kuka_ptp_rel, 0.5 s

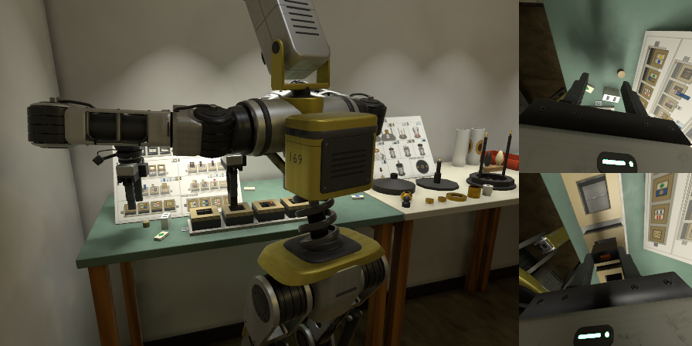R joints 102 0 -102 106 -82 75 26, 295 76 112, 0 0 -100, 98 -21 0, 44. L joints 111 75 -119 113 92 -80 -78, 379 351 102, 0 0 -100, 91 -42 0, 59. Torso joints 422. Base. Camera -609 461 429, 85 -45 -26, -48 -88 -2

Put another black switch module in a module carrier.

R: PTP_REL {A1 -1.04, A2 -0.14, A3 -1.25, A4 0.04, A5 -1.34, A6 -0.99, A7 0.82}
R: GRIP(33.2)
